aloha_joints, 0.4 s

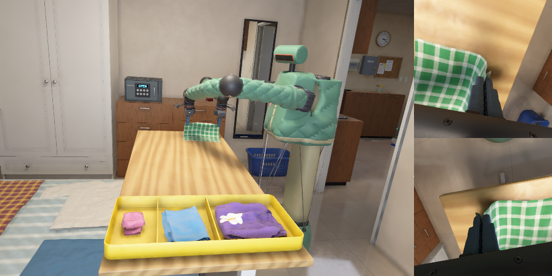R joints 91 33 -95 131 -91 99 -83, 520 -54 91, 0 -23 -97, -3 97 -23, 2. L joints 101 26 -107 103 100 -64 -105, 741 -63 93, 1 -22 -98, 2 -98 22, 2. Torso joints 622. Base. Camera 916 1843 546, -16 -95 -28, -99 15 7
[1.761, 0.446, -1.862, 1.794, 1.742, -1.113, -1.830, 0.02, 1.581, 0.572, -1.656, 2.289, -1.596, 1.735, -1.446, 0.02, 0.622, 0.000, 0.000, 0.000]

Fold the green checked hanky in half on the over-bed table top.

[1.752, 0.456, -1.856, 1.793, 1.748, -1.106, -1.850, 0.03, 1.581, 0.558, -1.659, 2.279, -1.588, 1.743, -1.434, 0.03, 0.622, 0.000, 0.000, 0.000]
